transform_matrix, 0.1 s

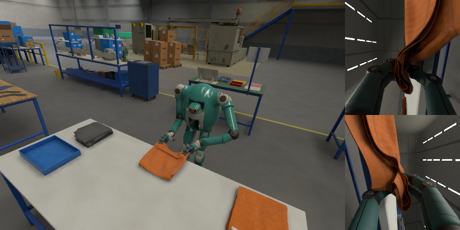R 547 -115 43, 98 14 14, -14 -2 99, 3, tips 0 -15 147, 12 5 147, -12 6 147. L 556 122 41, 99 -16 5, 6 0 -100, 1, tips 0 12 146, 12 -8 148, -12 -6 147. Base. Camera 1514 538 909, -78 -44 -45, -52 86 5
right matrix: -0.137 -0.140 0.981 0.547 0.991 -0.018 0.136 -0.115 -0.001 0.990 0.141 0.043; gripper: 0.003; thumb: 0.000 -0.015 0.147; index: 0.012 0.005 0.147; middle: -0.012 0.006 0.147
left matrix: -0.161 0.055 0.985 0.556 -0.987 0.005 -0.161 0.122 -0.014 -0.998 0.054 0.041; gripper: 0.001; thumb: 0.000 0.012 0.146; index: 0.012 -0.008 0.148; middle: -0.012 -0.006 0.147
base: 0.000 0.000 0.000

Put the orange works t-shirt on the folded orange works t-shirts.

right matrix: -0.102 -0.209 0.973 0.548 0.995 -0.021 0.100 -0.115 -0.001 0.978 0.210 0.049; gripper: 0.000; thumb: 0.000 0.020 0.126; index: 0.012 -0.021 0.132; middle: -0.012 -0.019 0.132
left matrix: -0.161 0.059 0.985 0.556 -0.987 0.005 -0.161 0.122 -0.015 -0.998 0.057 0.048; gripper: 0.000; thumb: 0.000 -0.022 0.126; index: 0.012 0.019 0.133; middle: -0.012 0.020 0.132
